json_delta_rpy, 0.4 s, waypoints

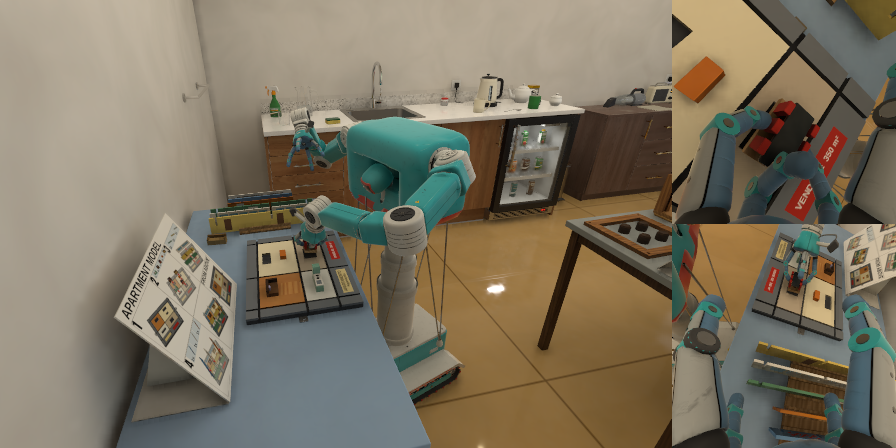R 251 -301 244, 30 73 -61, 77 -56 -30, 126, tips 0 -73 123, 72 0 123, 0 72 123, -72 0 123. L 397 9 59, -10 -57 -81, -33 -75 57, 72, tips 0 102 102, 25 0 123, 0 17 79, -26 0 124. Base. Camera 848 988 681, -44 -77 -46, -86 50 -2

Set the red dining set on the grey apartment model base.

{"right": {"position": {"x": -0.1, "y": 0.0, "z": 0.0}}, "left": {"position": {"x": 4.5, "y": 2.2, "z": -6.0}, "rotation": {"roll": 0.0, "pitch": 0.0, "yaw": -1.0}, "thumb": {"thumb_x": 0.0, "thumb_y": -0.1, "thumb_z": 0.2}, "index": {"index_x": -7.6, "index_y": 0.0, "index_z": -2.8}, "middle": {"middle_x": 0.0, "middle_y": -0.2, "middle_z": 0.1}, "ring": {"ring_x": 7.8, "ring_y": 0.0, "ring_z": -1.8}}}
